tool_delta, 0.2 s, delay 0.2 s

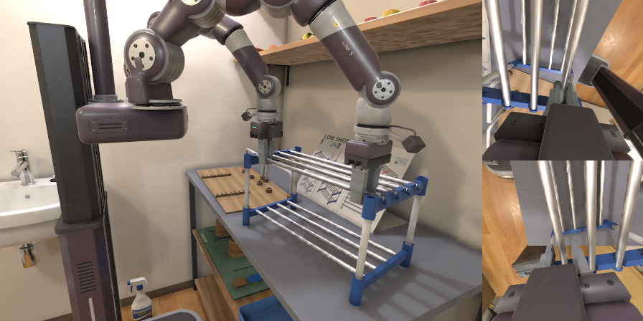R 268 216 527, 0 100 1, 82 -1 58, 33. L 81 210 797, 0 100 0, -82 0 -57, 11. Base. Camera 446, 0 26 97, 100 -2 0

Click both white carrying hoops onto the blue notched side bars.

R500500500 L501500503500500500522 B500500500
